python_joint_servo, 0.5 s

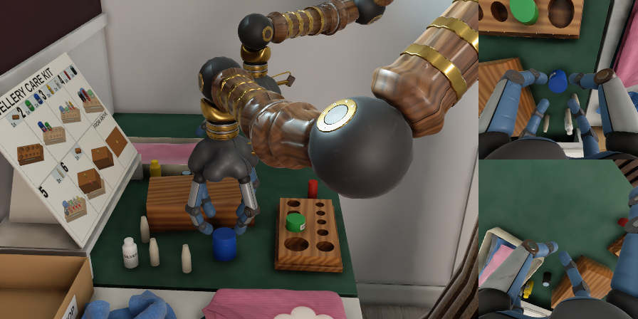R joints 74 52 -109 116 48 -92 -33, 516 -277 100, 0 0 -100, 15 99 0, 10, tips 0 -15 179, 146 0 157, 0 15 179, -146 0 157. L joints 39 55 -103 104 53 -88 24, 568 69 90, 0 1 -100, -71 70 0, 66, tips 0 42 178, 43 0 179, 0 -43 179, -43 0 179. Torso joints 504. Base. Camera 491 952 652, 5 -90 -44, -100 -5 -1
right.servo_j([1.294, 0.910, -1.906, 2.030, 0.837, -1.610, -0.579])
right.gripper.move(0.010)
right.move_thumb(0.000, -0.015, 0.179)
right.move_index(0.146, 0.000, 0.157)
right.move_middle(0.000, 0.015, 0.179)
right.move_ring(-0.146, 0.000, 0.157)
left.servo_j([0.689, 0.962, -1.795, 1.807, 0.922, -1.530, 0.421])
left.gripper.move(0.066)
left.move_thumb(0.000, 0.042, 0.178)
left.move_index(0.043, 0.000, 0.179)
left.move_middle(0.000, -0.043, 0.179)
left.move_ring(-0.043, 0.000, 0.179)
torso.move(0.504)
base.move(0.000, 0.000, 0.000)

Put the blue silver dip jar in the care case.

left.servo_j([0.689, 0.960, -1.798, 1.797, 0.916, -1.523, 0.416])
